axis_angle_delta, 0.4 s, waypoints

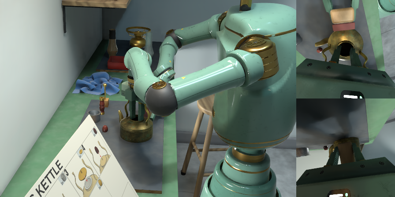R 407 18 54, 28 79 -55, -94 33 -1, 40. L 438 99 87, -1 1 -100, -78 62 1, 29. Base. Camera 360 1313 681, 3 -92 -39, -100 -5 4

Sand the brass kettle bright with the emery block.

right position: 0.1 0.0 -0.5; rotation: 0.34 -0.89 -0.32 0.1; gripper: 3.0
left position: 0.0 -0.1 0.0; rotation: -0.07 0.03 1.00 2.7; gripper: 3.9
base: 0.0 0.0 0.0
